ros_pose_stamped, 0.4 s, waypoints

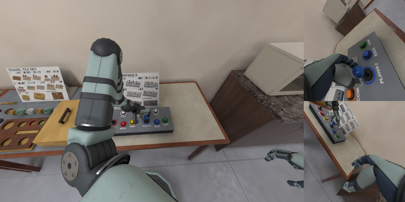R 392 -258 1133, 0 0 -100, 65 76 0, 53, tips 13 6 105, 20 72 105, 5 72 105, -8 34 55. L 392 301 916, -1 -1 -100, -93 36 1, 37, tips 13 -14 105, 20 -64 105, 6 -64 106, -8 -34 56. Base. Head 36 49. Camera 116 46 1519, 53 39 -76, 59 -81 0
right_pose: {position: {x: 0.3917, y: -0.2576, z: 1.1330}, orientation: {x: -0.344, y: -0.939, z: -0.002, w: 0.001}}
right_gripper: {position: 0.0532}
right_thumb: {thumb_x: 0.0127, thumb_y: 0.0060, thumb_z: 0.1045}
right_index: {index_x: 0.0200, index_y: 0.0717, index_z: 0.1053}
right_middle: {middle_x: 0.0053, middle_y: 0.0719, middle_z: 0.1052}
right_ring: {ring_x: -0.0082, ring_y: 0.0337, ring_z: 0.0551}
left_pose: {position: {x: 0.3923, y: 0.3007, z: 0.9164}, orientation: {x: 0.566, y: -0.824, z: 0.001, w: 0.006}}
left_gripper: {position: 0.0374}
left_thumb: {thumb_x: 0.0132, thumb_y: -0.0140, thumb_z: 0.1049}
left_index: {index_x: 0.0199, index_y: -0.0639, index_z: 0.1055}
left_middle: {middle_x: 0.0057, middle_y: -0.0642, middle_z: 0.1058}
left_ring: {ring_x: -0.0081, ring_y: -0.0341, ring_z: 0.0556}
base: {forward: 0.0000, left: 0.0000, turn_left: 0.000}
head: {pan: 0.630, tilt: 0.858}

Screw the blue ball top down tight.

right_pose: {position: {x: 0.3919, y: -0.2582, z: 1.1327}, orientation: {x: -0.340, y: -0.940, z: 0.001, w: 0.000}}
right_thumb: {thumb_x: 0.0126, thumb_y: 0.0061, thumb_z: 0.1045}
right_index: {index_x: 0.0200, index_y: 0.0719, index_z: 0.1053}
right_middle: {middle_x: 0.0052, middle_y: 0.0721, middle_z: 0.1053}
right_ring: {ring_x: -0.0082, ring_y: 0.0337, ring_z: 0.0548}
left_pose: {position: {x: 0.3928, y: 0.3009, z: 0.9169}, orientation: {x: 0.781, y: -0.625, z: 0.002, w: 0.000}}
left_thumb: {thumb_x: 0.0130, thumb_y: -0.0134, thumb_z: 0.1049}
left_index: {index_x: 0.0196, index_y: -0.0644, index_z: 0.1055}
left_middle: {middle_x: 0.0057, middle_y: -0.0640, middle_z: 0.1058}
left_ring: {ring_x: -0.0082, ring_y: -0.0341, ring_z: 0.0557}
base: {forward: 0.0002, left: 0.0002, turn_left: 0.000}
